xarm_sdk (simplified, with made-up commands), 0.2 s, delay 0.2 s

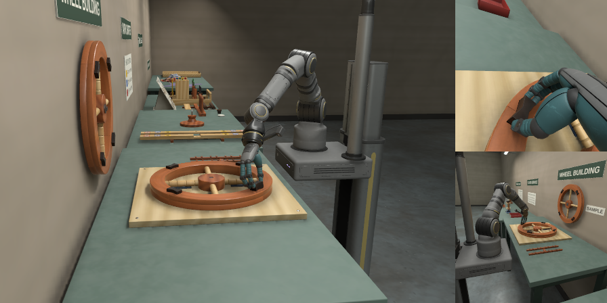R 381 474 70, -23 22 -95, 70 71 0, 34, tips 13 15 104, 18 61 105, 4 62 105. Base. Camera 629 1592 463, -14 -96 -26, -99 14 1
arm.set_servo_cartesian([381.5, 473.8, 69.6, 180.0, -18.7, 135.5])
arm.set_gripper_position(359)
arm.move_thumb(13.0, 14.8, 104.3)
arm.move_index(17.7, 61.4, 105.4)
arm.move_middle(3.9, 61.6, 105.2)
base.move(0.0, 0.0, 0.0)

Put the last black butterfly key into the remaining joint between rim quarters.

arm.set_servo_cartesian([380.6, 474.7, 66.4, 179.6, -10.5, 135.7])
arm.set_gripper_position(199)
arm.move_thumb(14.9, 41.8, 96.4)
arm.move_index(17.1, 43.4, 100.4)
arm.move_middle(3.5, 50.8, 102.1)
